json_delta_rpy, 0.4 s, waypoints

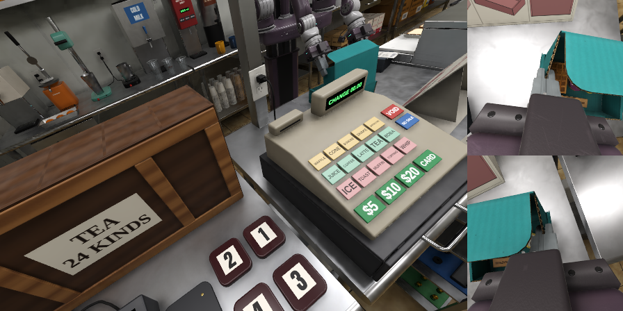R 564 -122 180, 63 7 -77, 11 -99 1, 3. L 530 108 180, 63 5 -78, 8 -100 0, 4. Base. Camera 1324 -667 579, -75 5 -66, 26 94 -22

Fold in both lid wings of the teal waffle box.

{"right": {"position": {"x": -10.9, "y": 4.8, "z": -9.8}, "rotation": {"roll": 2.4, "pitch": -6.0, "yaw": -9.0}, "grip": 0.04}, "left": {"position": {"x": -7.2, "y": -7.5, "z": -9.9}, "rotation": {"roll": -1.7, "pitch": -6.4, "yaw": 9.6}}, "base": {"forward": 0.1, "left": 0.0, "turn_left": 0.0}}
